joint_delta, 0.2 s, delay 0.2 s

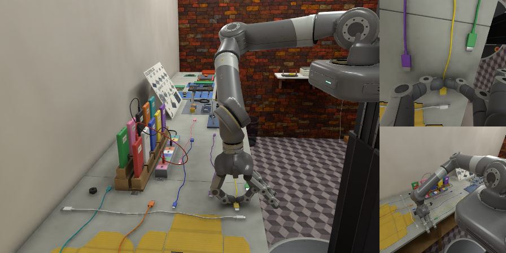R joints 31 93 60 114 100 -75 110, 443 178 803, -7 1 -100, -100 6 7, 0, tips 0 -10 157, 30 120 162, 0 11 160, -30 116 164. Torso joints 913. Base. Camera 583 951 1338, 0 -94 -34, -100 1 -1

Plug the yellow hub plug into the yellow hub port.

R505488513512519488504500t500503499i500499500m500494497r500499501 B500500500
